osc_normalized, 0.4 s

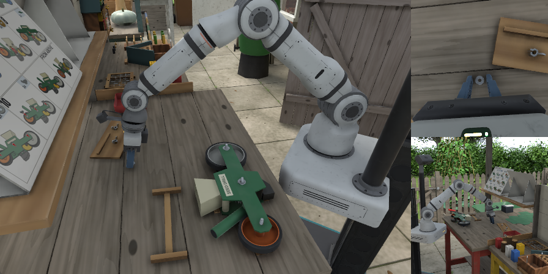R 590 411 16, 16 15 -98, 68 -74 0, 32. Base. Camera 51 865 568, 41 -71 -57, -87 -50 0

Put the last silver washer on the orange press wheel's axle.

[-0.011, -0.013, -0.007, -0.185, 0.189, -0.001, 0.43, 0.000, 0.000, 0.000]
